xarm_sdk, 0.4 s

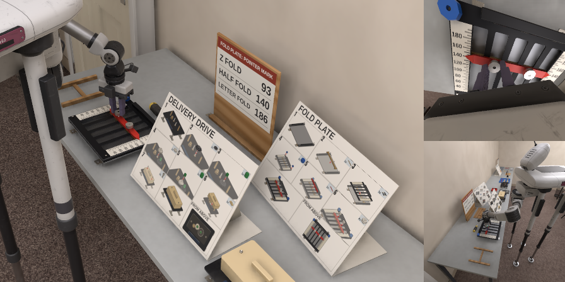R 570 34 850, 0 -1 -100, 8 -100 1, 25. Base. Camera -598 -1050 1909, 69 41 -60, 53 -84 3
arm.set_servo_cartesian([569.8, 34.3, 849.7, 179.5, -0.2, 4.6])
arm.set_gripper_position(191)
base.move(0.0, 0.0, 0.0)

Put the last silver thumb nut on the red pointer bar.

arm.set_servo_cartesian([569.8, 35.3, 849.6, 180.0, 0.1, -39.5])
arm.set_gripper_position(307)
base.move(0.0, -0.1, 0.0)
